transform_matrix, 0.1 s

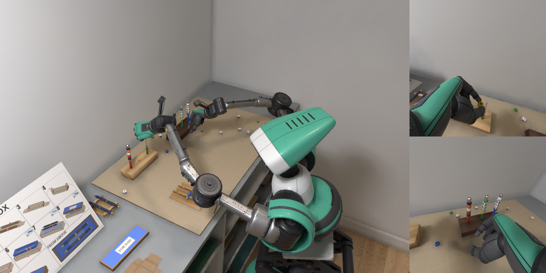R 586 -318 112, 39 27 -88, 57 -82 0, 12, tips 15 28 124, 16 65 125, 6 43 74, -10 40 66, -21 39 60. L 735 -130 190, 19 -61 -77, -95 -30 1, 3, tips 16 -34 124, 16 -59 125, 7 -44 65, -10 -42 58, -22 -41 52. Base. Camera 158 1044 1092, 21 -78 -58, -97 -26 1
right matrix: 0.725 0.568 0.390 0.586 0.500 -0.823 0.269 -0.318 0.474 0.001 -0.881 0.112; gripper: 0.012; thumb: 0.015 0.028 0.124; index: 0.016 0.065 0.125; middle: 0.006 0.043 0.074; ring: -0.010 0.040 0.066; little: -0.021 0.039 0.060
left matrix: 0.240 -0.953 0.185 0.735 -0.731 -0.303 -0.611 -0.130 0.639 0.011 -0.769 0.190; gripper: 0.003; thumb: 0.016 -0.034 0.124; index: 0.016 -0.059 0.125; middle: 0.007 -0.044 0.065; ring: -0.010 -0.042 0.058; little: -0.022 -0.041 0.052
base: 0.000 0.000 0.000

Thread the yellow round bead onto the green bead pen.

right matrix: 0.724 0.568 0.390 0.586 0.500 -0.823 0.270 -0.318 0.474 0.000 -0.880 0.112; index: 0.015 0.066 0.126; middle: 0.006 0.043 0.075
left matrix: 0.252 -0.945 0.209 0.745 -0.721 -0.328 -0.611 -0.129 0.645 0.003 -0.764 0.193; gripper: 0.000; thumb: 0.017 -0.041 0.122; index: 0.016 -0.053 0.124; ring: -0.010 -0.042 0.059; little: -0.021 -0.041 0.052
